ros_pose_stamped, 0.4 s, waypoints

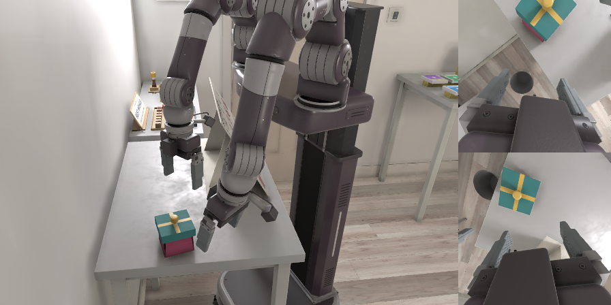R 414 124 167, 0 1 -100, 44 -90 -1, 94. L 391 305 118, 14 -26 -95, -89 -46 0, 94. Base. Camera 636 896 663, -37 -80 -47, -91 41 1
right_pose: {position: {x: 0.4135, y: 0.1241, z: 0.1668}, orientation: {x: -0.974, y: -0.226, z: -0.002, w: 0.004}}
right_gripper: {position: 0.0936}
left_pose: {position: {x: 0.3913, y: 0.3051, z: 0.1177}, orientation: {x: 0.844, y: -0.515, z: 0.130, w: 0.077}}
left_gripper: {position: 0.0940}
base: {forward: 0.0000, left: 0.0000, turn_left: 0.000}

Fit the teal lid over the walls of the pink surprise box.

finished: true
